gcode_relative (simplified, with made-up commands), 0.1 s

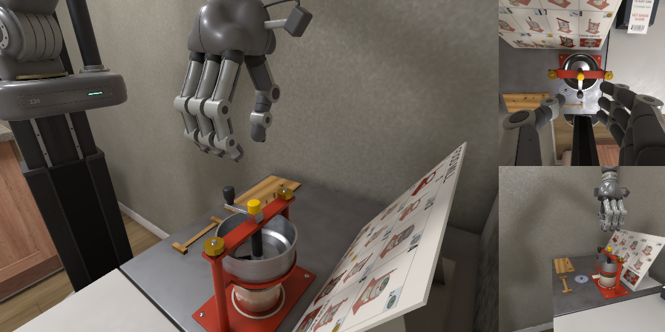R 654 160 312, 1 -3 -100, 12 -99 3, 59, tips 0 -42 176, 30 40 178, 0 40 178, -30 40 178. Base. Camera 943 -73 426, -69 59 -41, 67 74 -5

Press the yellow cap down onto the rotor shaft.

G91 G1 X-4.9 Y-0.8 Z6.4 A0.0 B0.0 C0.0 S59.9
